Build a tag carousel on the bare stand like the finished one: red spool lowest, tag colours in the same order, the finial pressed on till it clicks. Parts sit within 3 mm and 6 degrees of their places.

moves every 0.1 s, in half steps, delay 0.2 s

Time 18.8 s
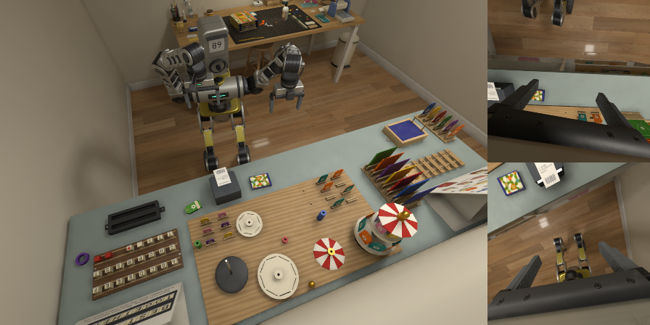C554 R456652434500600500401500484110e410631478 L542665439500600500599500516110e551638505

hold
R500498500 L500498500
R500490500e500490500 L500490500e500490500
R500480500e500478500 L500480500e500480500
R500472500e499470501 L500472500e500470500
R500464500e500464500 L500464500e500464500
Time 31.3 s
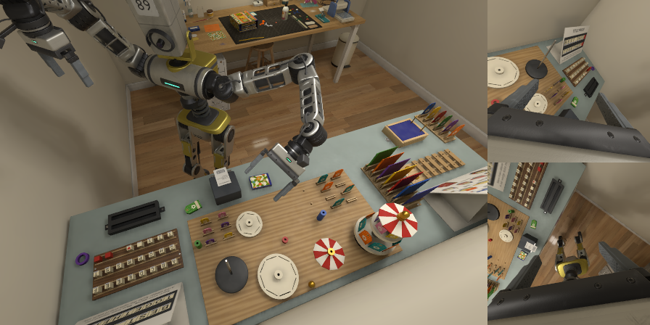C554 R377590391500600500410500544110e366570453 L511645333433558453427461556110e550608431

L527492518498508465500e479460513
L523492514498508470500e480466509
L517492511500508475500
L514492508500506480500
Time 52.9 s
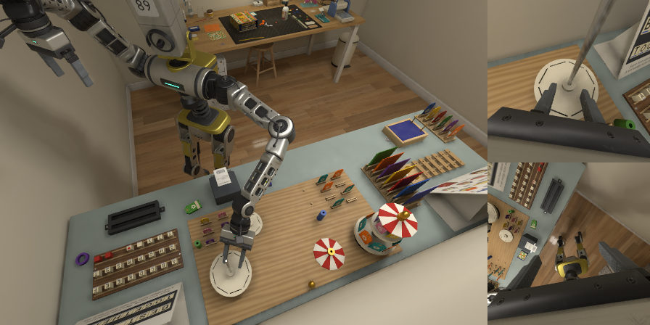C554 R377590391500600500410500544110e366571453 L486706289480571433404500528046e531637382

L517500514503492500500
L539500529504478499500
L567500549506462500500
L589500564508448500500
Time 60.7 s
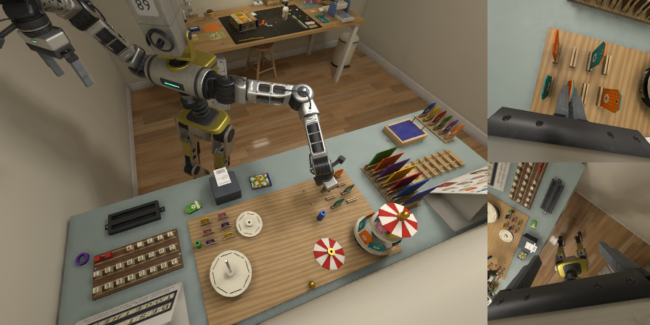C554 R377590391500600500410500544110e366570453 L591714371540590514533500406005e554641430

hold
L500496500
L501488501
L501476501
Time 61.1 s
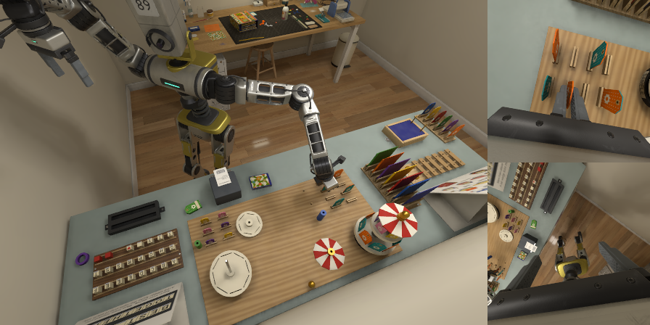C554 R377590391500600500410500544110e366570453 L591715372540591514533500406010e555641430

L501466501e500502514
L501466501
L501476501
L501488501
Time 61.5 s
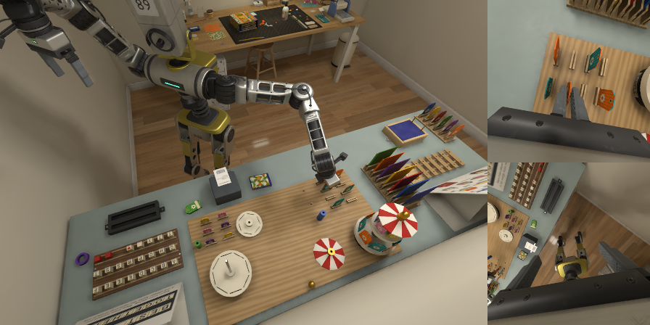C554 R377590391500600500410500544110e366570453 L591708372540591514533500406010e555641433

hold
hold
L500500500500500500491
hold
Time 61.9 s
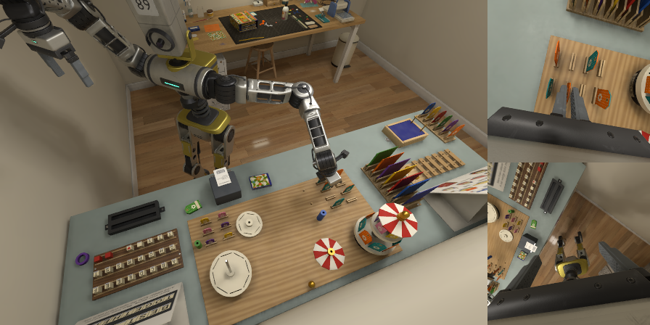C554 R377590391500600500410500544110e366570453 L591706372540591514533500406010e555640433

hold
hold
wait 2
L500484500
L500464500
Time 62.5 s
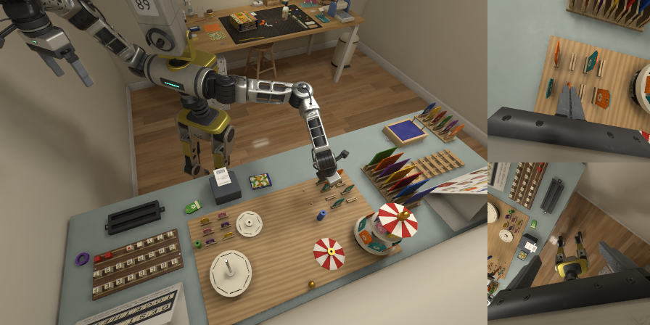C554 R377590391500600500410500544110e366570453 L591706372540591514533500406001e555640433

L500438500
L497418497501502499500e501492504
L487416485501508499500e500498497
L471430466501512499500
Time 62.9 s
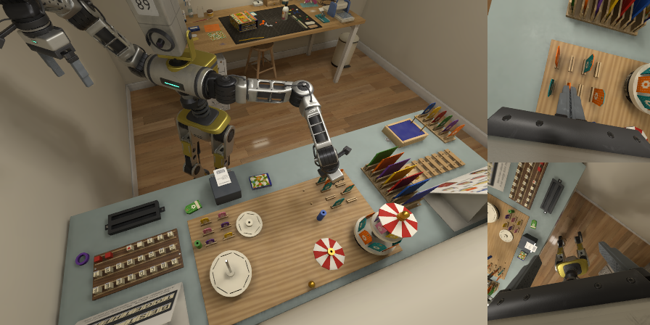C554 R377590391500600500410500544110e366570453 L591699372540591514533500406001e555639435

L448458438501516499500
L431486416501518496500
L422498408500520497500
L421500406500520497500
